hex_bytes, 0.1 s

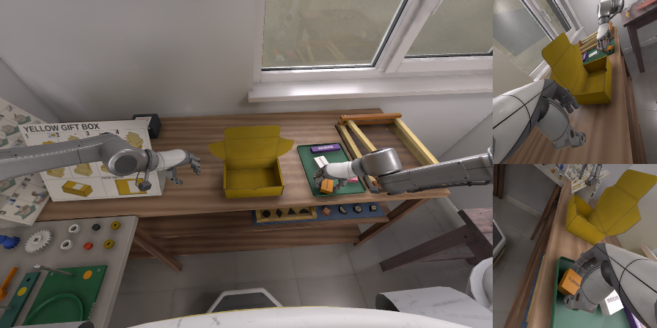R 327 677 428, 2 100 8, -95 -1 32, 45, tips 14 20 134, 25 84 135, 6 79 135, -11 78 132. L -203 564 397, 11 99 9, -76 14 -63, 49, tips 13 -18 134, 25 -83 135, 7 -83 135, -11 -84 131. Base. Camera 697, 0 78 63, 100 0 0

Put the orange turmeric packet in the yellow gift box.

80080080080080080092980080080080080080080081B80180081A80280080080080080080087D800800800800800800800800800800800800800800800
